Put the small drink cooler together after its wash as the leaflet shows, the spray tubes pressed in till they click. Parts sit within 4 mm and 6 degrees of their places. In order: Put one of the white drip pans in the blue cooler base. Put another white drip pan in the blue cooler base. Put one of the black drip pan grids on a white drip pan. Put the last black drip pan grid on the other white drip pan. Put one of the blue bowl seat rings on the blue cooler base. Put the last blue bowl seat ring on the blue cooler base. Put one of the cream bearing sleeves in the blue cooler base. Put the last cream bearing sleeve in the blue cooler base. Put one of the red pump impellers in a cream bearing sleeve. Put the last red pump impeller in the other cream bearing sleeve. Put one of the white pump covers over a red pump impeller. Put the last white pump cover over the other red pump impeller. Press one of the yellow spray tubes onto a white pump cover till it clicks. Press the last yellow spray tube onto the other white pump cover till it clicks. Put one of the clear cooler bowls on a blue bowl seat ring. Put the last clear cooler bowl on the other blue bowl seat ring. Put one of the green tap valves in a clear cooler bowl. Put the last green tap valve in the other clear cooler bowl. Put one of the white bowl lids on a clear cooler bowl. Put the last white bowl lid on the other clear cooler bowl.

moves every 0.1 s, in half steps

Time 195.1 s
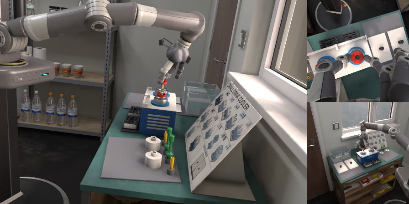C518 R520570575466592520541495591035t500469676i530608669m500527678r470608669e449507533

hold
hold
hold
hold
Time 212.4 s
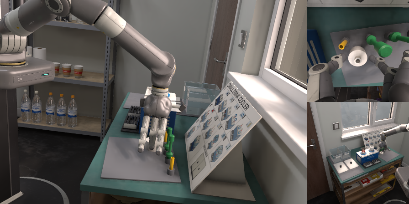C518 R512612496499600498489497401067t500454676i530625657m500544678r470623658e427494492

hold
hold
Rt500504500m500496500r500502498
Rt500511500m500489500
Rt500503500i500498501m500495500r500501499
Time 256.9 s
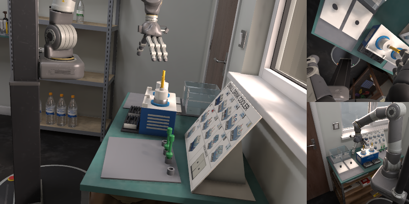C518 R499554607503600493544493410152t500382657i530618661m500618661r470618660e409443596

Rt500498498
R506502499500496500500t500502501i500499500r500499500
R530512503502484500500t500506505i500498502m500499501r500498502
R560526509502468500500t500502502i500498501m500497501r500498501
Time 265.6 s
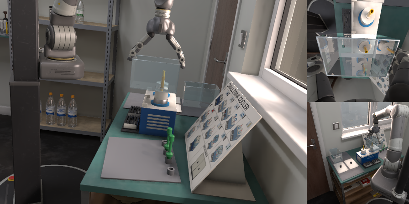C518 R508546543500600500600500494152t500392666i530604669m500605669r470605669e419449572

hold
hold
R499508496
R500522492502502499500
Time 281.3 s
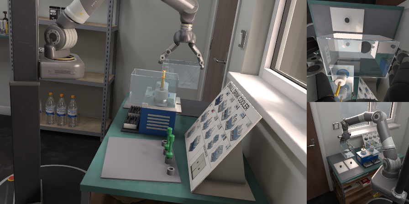C518 R541558620501600500600499494152t500393666i530604669m500605669r470605669e452462585

R446418425
R446418425t500522511i500487507r500486507
R447418423
R447418421
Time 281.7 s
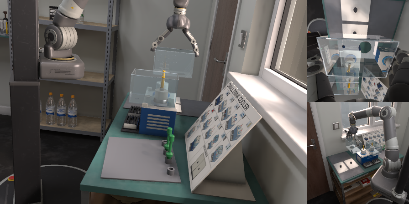C518 R529540603501600500600499495152t500392666i530604669m500604669r470604669e434452583

R445424421
R441440415
R440460409
R447486421
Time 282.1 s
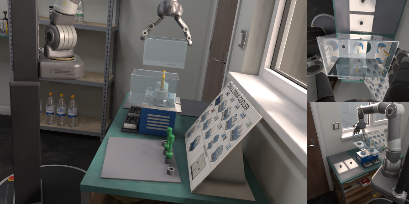C518 R518529587501600500600499495152t500392666i530604669m500604669r470604669e418445586

R459516440
R476552465
R492576484
R499572494
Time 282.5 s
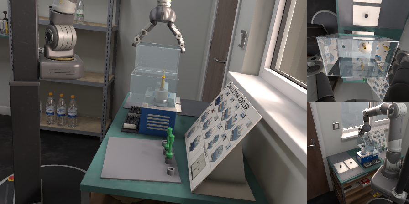C518 R510538576500600500600500494152t500392666i530604669m500604669r470604669e415445586

R500552498
R498526500
R498510500
R500500500
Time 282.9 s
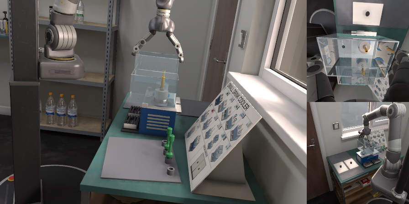C518 R510546576500600500600500494152t500392666i530604669m500604669r470604669e417445585

hold
hold
hold
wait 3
R501508502
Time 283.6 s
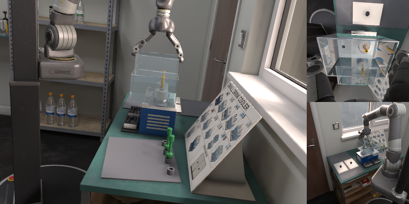C518 R510546576500600500600500494152t500392666i530604669m500604669r470604669e417445585

R501520504498500500500
R501528504496500499500e507504489
R499530504496500499500
R500530502496500499500
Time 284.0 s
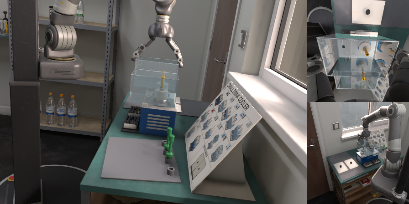C518 R510553576501600498600499494152t500392666i530604669m500604669r470604669e419446583

R499530504
R500524502498500501500
R500518500
R500514500
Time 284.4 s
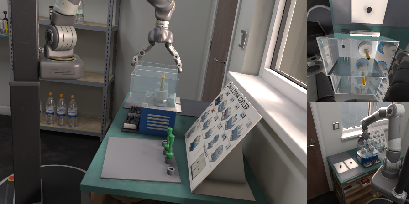C518 R510559577500600496600500494152t500392666i530604669m500604669r470604669e421447582

R500508500
R500502502
R500500502
R498502500502500499500
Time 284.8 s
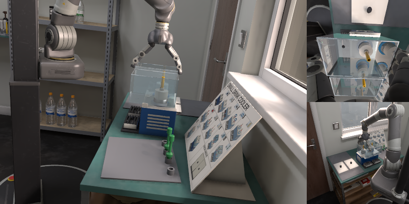C518 R510560577500600496600500494152t500392666i530604669m500604669r470604669e422447581

R499504496504500499500
R499504496504500499500
R501504496504500499500
R499502498
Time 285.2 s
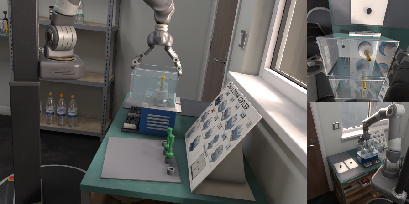C518 R510561576501600500600499494152t500392666i530604669m500604669r470604669e422448580

hold
R500500500
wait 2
R500502500t500516508i500490505m500492504r500490505
R500502500500500500500t500505503i500497502m500497502r500497502
Rt500499499i500501499m500501499r500501499
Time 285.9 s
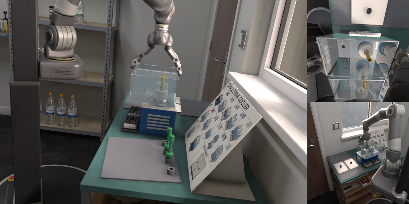C518 R510562576500600500600500494152t500391665i530605669m500604669r470605669e422448580

Rt500498498i500502498m500502498r500502498
Rt500497497i500503497m500503497r500503497
Rt500496497i500504497m500504497r500504497
Rt500493494i500508494m500508495r500508494
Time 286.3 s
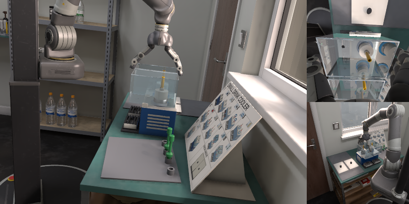C518 R510562576500600500600500494152t500388662i530608666m500608666r470608666e422448580

Rt500495496i500507496r500507496
Ri500505497
Rt500499499m500502499r500502499
hold
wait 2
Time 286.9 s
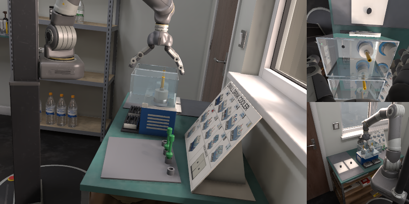C518 R510562576501600500600499494152t500383659i530615662m500615662r470615662e422448580

R500480498
R499460494500496500500
R501452478500490500500
R507456463502486500500
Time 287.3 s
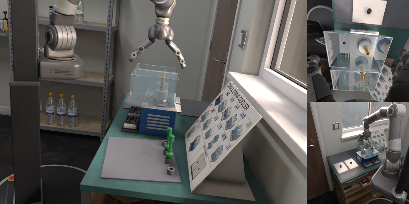C518 R511553573501600500600499500152t500383658i530615662m500615662r470615662e419447581

R508468461502486500500
R506480468502488500500
R502488484
R501496494500498502500
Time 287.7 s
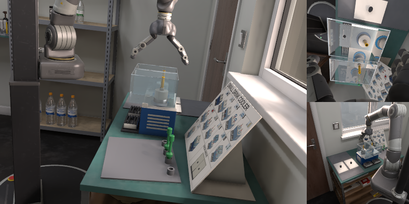C518 R512549567500600501600500507152t500383658i530615662m500615662r470615662e419447580

hold
hold
hold
Rt500503503i500502499m500497503r500502499
Rt500511509m500489508r500505498
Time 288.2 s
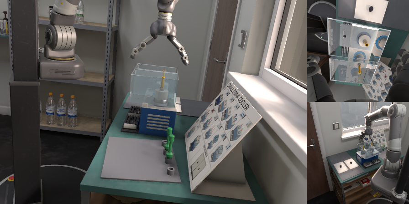C518 R512549567500600501600500507152t500384659i530615662m500614663r470616662e420447579

Rt500519514i500506498m500481513r500503500
Rt500521515i500508496m500480513r500503499
Ri500505497r500502499
Ri500502498m500492504r500504497
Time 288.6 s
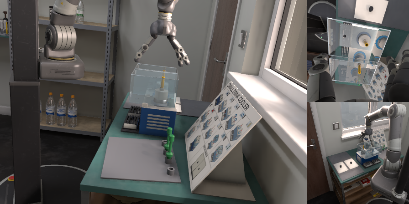C518 R512549567500600501600500507152t500402674i530624658m500594677r470621660e420447579

Rt500505502i500501499r500504497
hold
R499498496500498500500t500505500m500496500
R504492476500490498500t500512500m500488500
